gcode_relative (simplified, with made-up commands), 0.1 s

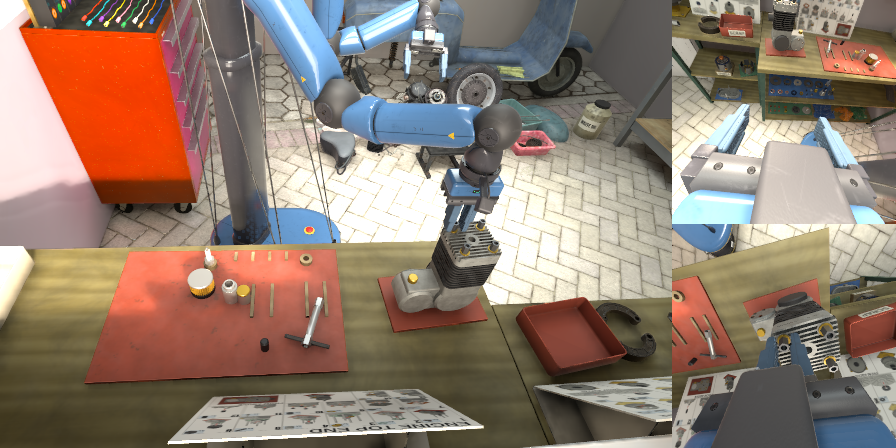R 635 -318 238, 0 0 -100, 87 49 0, 21. L 408 189 278, 33 -77 -54, -92 -39 0, 94. Base. Camera 612 -946 803, -24 65 -72, 90 43 8

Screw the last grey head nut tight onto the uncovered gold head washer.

T1 G91 G1 X-0.4 Y-0.3 Z-0.4 A0.0 B0.0 C0.0 S0.0
